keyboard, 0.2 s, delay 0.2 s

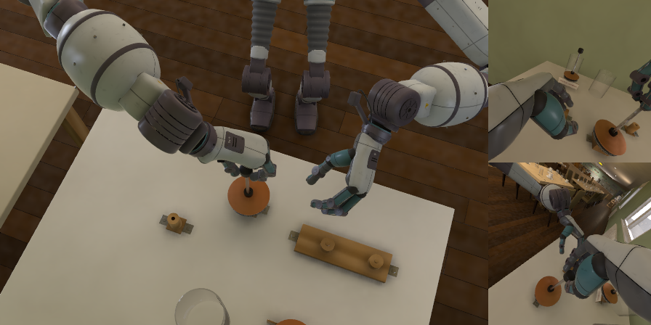R -34 963 409, 0 100 0, 99 0 -12, 19, tips 15 38 153, 35 76 155, 8 78 155. L 122 1060 393, -74 66 -14, -18 1 98, 36, tips 21 -29 153, 30 -86 154, 6 -86 154. Base. Camera 2011, -4 92 40, 100 4 0

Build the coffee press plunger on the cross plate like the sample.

R> a1 r20 w1 z10 thumb 1 -7 0 index -1 8 1 middle 0 5 0
